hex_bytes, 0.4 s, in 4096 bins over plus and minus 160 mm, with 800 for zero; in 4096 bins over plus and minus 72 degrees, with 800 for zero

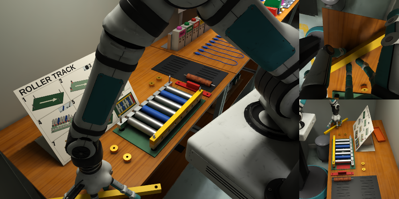R -159 647 342, 0 100 0, -14 0 99, 38, tips 0 -27 146, 113 -36 129, 16 22 146, -16 22 147, -113 -37 129. Base. Camera 662, -1 63 78, 100 1 0

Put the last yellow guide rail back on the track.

7FC7FE80D800800800D0F80082B8018008008007DB7CD7FF81F7D4800800800800800800800
